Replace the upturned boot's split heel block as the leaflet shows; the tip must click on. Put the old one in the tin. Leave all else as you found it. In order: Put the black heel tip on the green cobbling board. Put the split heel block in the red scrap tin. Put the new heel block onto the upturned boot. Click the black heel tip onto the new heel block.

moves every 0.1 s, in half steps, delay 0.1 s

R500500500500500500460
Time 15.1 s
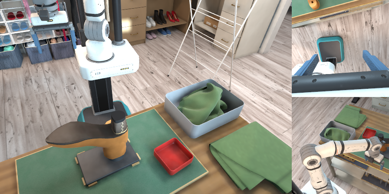C541 R422593424500600501407500464110e438508511

R510500490500504500460
R527502474500512500460
R551506452500524500500
R571510431498538500460
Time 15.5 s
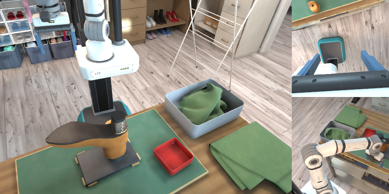C541 R426593420500600501405500469097e438508509

R585512417498552500466
R592514410498560498500
R595514409498566498500
R595516407498572498500
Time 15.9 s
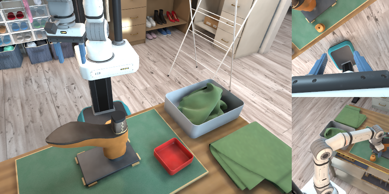C541 R443596404500600500400500505061e440510495

R595518407500574498500
R597520407500574498500
R595520407498572500500
R595522409498570500500
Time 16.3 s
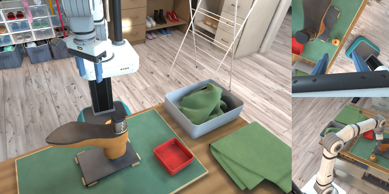C541 R462599385500600501415499553058e446517476

R590526414498562498500
R583530419498552498500
R566530436498538498500
R544530459498526500500
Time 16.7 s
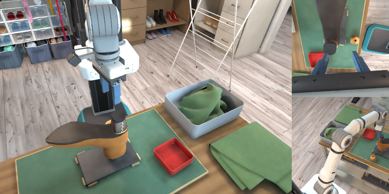C541 R481605367500600501445499583058e456530455

R520520477498514500500
R508508491
hold
hold
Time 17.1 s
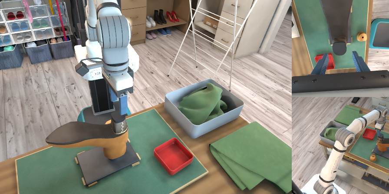C541 R484608364499600500450500587058e458533452

hold
hold
R498514498
R496528497
R496540497
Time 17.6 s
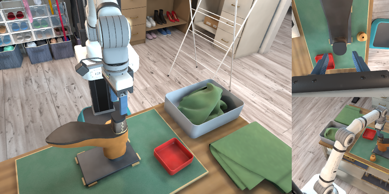C541 R483609364500600500450500587058e458533452

R498542498500502500500
R500538498
R500530500
R500516500
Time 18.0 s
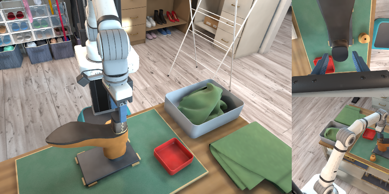C541 R483618364500600500451500587058e459535450

hold
R500498500
hold
hold
hold
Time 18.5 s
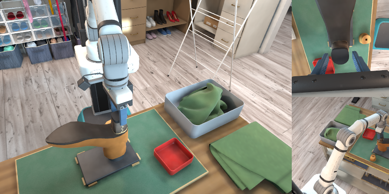C541 R483619364500600500451500587058e459535450

R500500500500500500467
hold
hold
hold
hold
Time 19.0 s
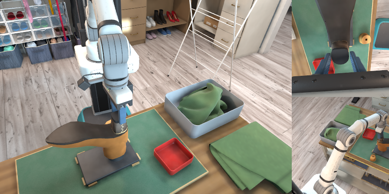C541 R483619364500600500451500587043e459535450

hold
R500498502
R500490502
R500480502
R500466502
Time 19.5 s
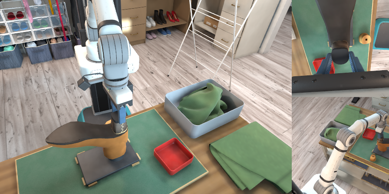C541 R483619364500600500451500587042e459535450

R503454507
R520462526
R541480546
R559506569
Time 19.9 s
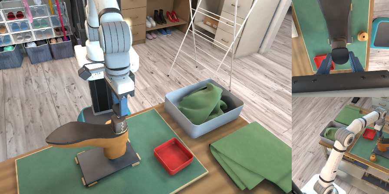C541 R486612367500600500451500587042e459533452

R565534580
R562568576
R554588564
R542604552
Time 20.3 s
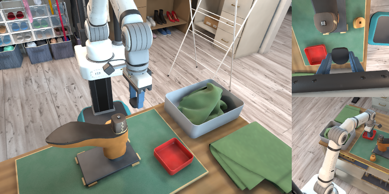C541 R498620381499600500451500587042e463528461

R532610540500500498500
R524618528
R519620521
R512618514
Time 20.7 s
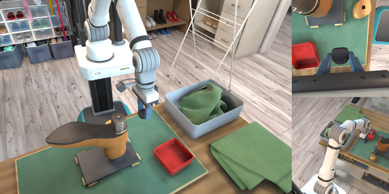C541 R504643389500600500451500587042e468531459

R507610509
R501588504
R502566500
R500542500
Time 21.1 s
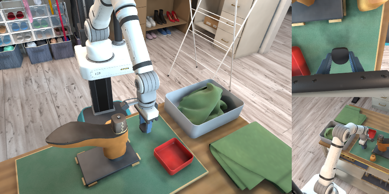C541 R505663391500600500451500587042e474540451

R500528500
R500512500
hold
hold
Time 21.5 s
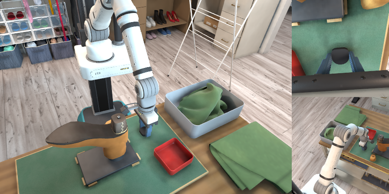C541 R505668391500600500451500587042e475543448

R500500500
hold
hold
hold
R500500500500500500521
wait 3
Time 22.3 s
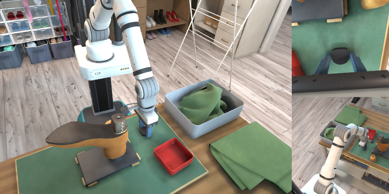C541 R505668391500600500451500587053e475543448

hold
hold
R500492500
R500474500
R498446500
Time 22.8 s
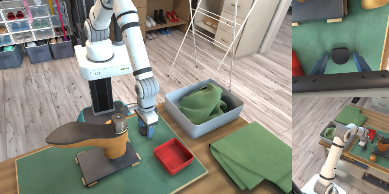C541 R505668391500600500451500587063e475543449

R496416497
R495392495
R490378488
R485376481
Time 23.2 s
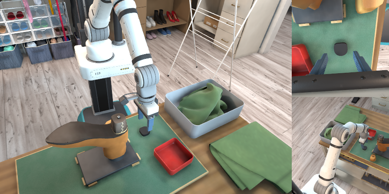C541 R505653390500600500451500587063e471536455

R476378472
R468384462
R457392452
R448406438
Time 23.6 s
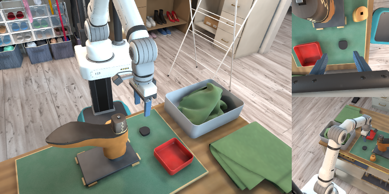C541 R501628385500600500451500587063e465529461

R436430424
R433460420
R439498429
R458528448
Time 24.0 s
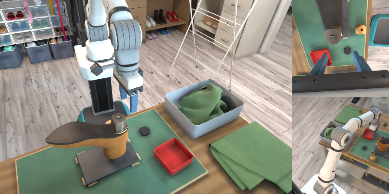C541 R489613371500600500451500587063e460531456

R480550474
R493554491
R500548500
R500532500
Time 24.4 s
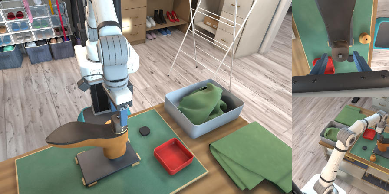C541 R483621364500600500451500587063e459536449

R500516502
hold
hold
R500500500
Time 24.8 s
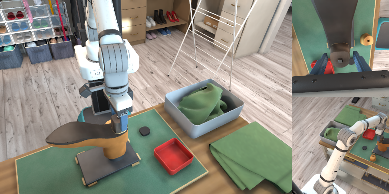C541 R483625364500600500451500587063e459537448

R500500500500500500468
R500500500
hold
hold
hold
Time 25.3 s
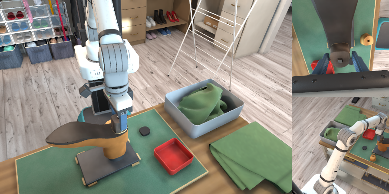C541 R483625364500600500451500587051e459537448

hold
R500498500
R500486500
R500470500
R500448500
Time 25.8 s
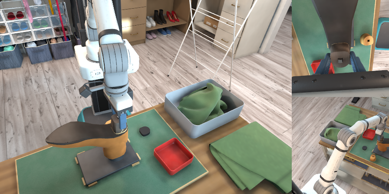C541 R483625364500600500451500587046e459537449

R500434502
R508436501500492500500
R518448499500484500500
R547476496500462500500
